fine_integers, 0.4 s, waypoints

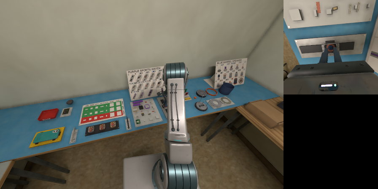R 593 -163 42, 1 0 -100, 99 12 1, 18. Base. Camera 5 139 771, 71 -9 -70, -13 -99 0
59296,-16255,4239,20815,23499,106,1763,0,0,0

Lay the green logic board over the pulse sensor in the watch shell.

58040,-13813,4206,20814,23494,110,4963,-23,0,3
